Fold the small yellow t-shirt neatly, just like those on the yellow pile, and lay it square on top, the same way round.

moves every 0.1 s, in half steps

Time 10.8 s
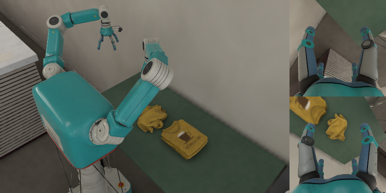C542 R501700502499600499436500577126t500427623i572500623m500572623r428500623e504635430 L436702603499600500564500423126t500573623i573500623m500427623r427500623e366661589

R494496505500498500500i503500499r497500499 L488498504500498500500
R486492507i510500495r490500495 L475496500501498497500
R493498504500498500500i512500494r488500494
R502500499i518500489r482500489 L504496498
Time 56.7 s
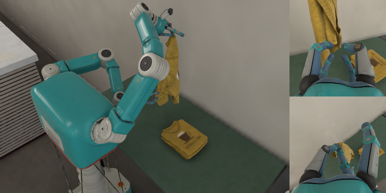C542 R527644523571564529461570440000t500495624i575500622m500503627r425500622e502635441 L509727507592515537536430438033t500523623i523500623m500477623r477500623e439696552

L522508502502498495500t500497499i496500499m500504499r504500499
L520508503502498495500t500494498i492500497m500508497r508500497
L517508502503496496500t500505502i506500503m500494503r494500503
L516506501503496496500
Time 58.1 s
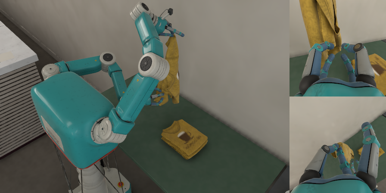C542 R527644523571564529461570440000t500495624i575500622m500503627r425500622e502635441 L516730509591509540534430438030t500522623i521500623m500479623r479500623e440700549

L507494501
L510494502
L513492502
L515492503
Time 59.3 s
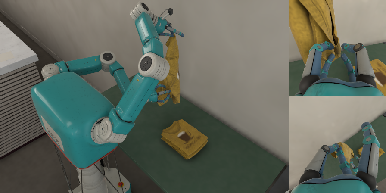C542 R527644523571564529461570440000t500495624i575500622m500503627r425500622e502635441 L525727511591509540534430438030t500522623i521500623m500479623r479500623e441698548

L502496499
hold
hold
hold
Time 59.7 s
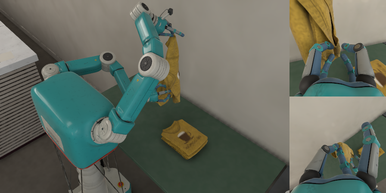C542 R527644523571564529461570440000t500495624i575500622m500503627r425500622e502635441 L526727511591509540534430438030t500522623i521500623m500479623r479500623e441698547

hold
hold
hold
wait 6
L500496500
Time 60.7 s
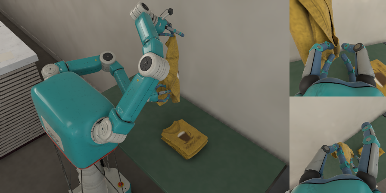C542 R527644523571564529461570440000t500495624i575500622m500503627r425500622e502635441 L526727511591509540534430438030t500522623i521500623m500479623r479500623e441698547

L503496501
L507496501500498500500
L512498501
L513498502500498500500
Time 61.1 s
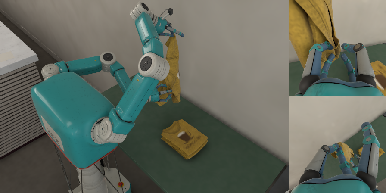C542 R527644523571564529461570440000t500495624i575500622m500503627r425500622e502635441 L528727512591509541535430438030t500522623i521500623m500479623r479500623e441698547

L514498504500496500500
L514496504
L513496502500498500500
L508496503
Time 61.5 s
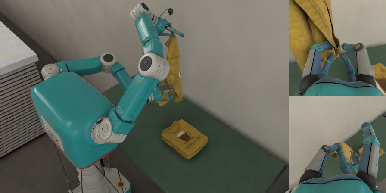C542 R527644523571564529461570440000t500495624i575500622m500503627r425500622e502635441 L531727513590509543536429439030t500522623i521500623m500479623r479500623e442699545

L504498500
hold
hold
hold
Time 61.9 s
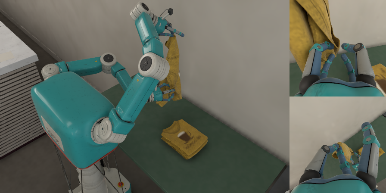C542 R527644523571564529461570440000t500495624i575500622m500503627r425500622e502635441 L532727513590509543536429439030t500522623i521500623m500479623r479500623e442699544

hold
hold
hold
hold
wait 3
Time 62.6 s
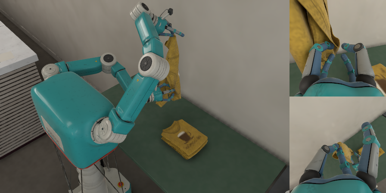C542 R527644523571564529461570440000t500495624i575500622m500503627r425500622e502635441 L531727513590509543536429439030t500522623i521500623m500479623r479500623e442699544

hold
hold
hold
hold
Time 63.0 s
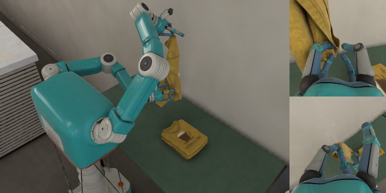C542 R527644523571564529461570440000t500495624i575500622m500503627r425500622e502635441 L531727513590509543536429439030t500522623i521500623m500479623r479500623e442699544

hold
hold
hold
hold
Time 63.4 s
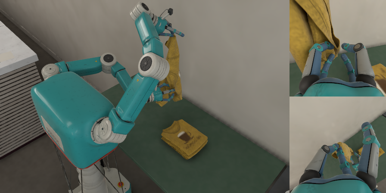C542 R527644523571564529461570440000t500495624i575500622m500503627r425500622e502635441 L531727513590509543536429439030t500522623i521500623m500479623r479500623e442699544

hold
hold
hold
hold
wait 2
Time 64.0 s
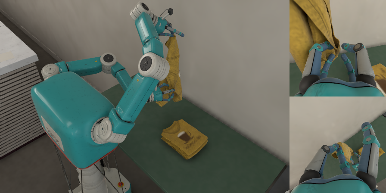C542 R527644523571564529461570440000t500495624i575500622m500503627r425500622e502635441 L531727513590509543536429439030t500522623i521500623m500479623r479500623e442699544

hold
hold
hold
hold
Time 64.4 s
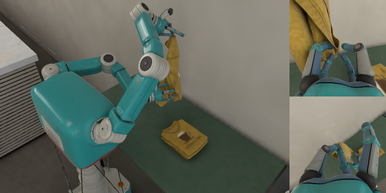C542 R527644523571564529461570440000t500495624i575500622m500503627r425500622e502635441 L531727513590509543536429439030t500522623i521500623m500479623r479500623e442699544

hold
hold
hold
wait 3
L500494500
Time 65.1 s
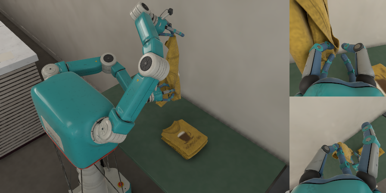C542 R527644523571564529461570440000t500495624i575500622m500503627r425500622e502635441 L532727513590509543536429439030t500522623i521500623m500479623r479500623e442699544

L500490500
L499486498
L501484497
L502482499
